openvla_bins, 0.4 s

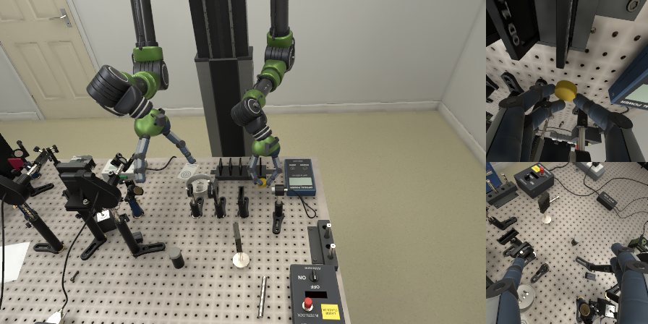R -197 14 763, 29 95 13, -74 31 -60, 126, tips 0 -75 146, 12 74 147, -12 74 147. L 68 64 979, -6 98 20, 100 6 1, 17, tips 0 17 144, 12 -25 147, -12 -9 143. Camera 751, -6 -75 -66

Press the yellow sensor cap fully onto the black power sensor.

127 126 124 126 128 128 255 128 128 128 128 128 128 128 128 128 127 125 123 128 133 130 4 128 130 129 128 125 129 128 126 129
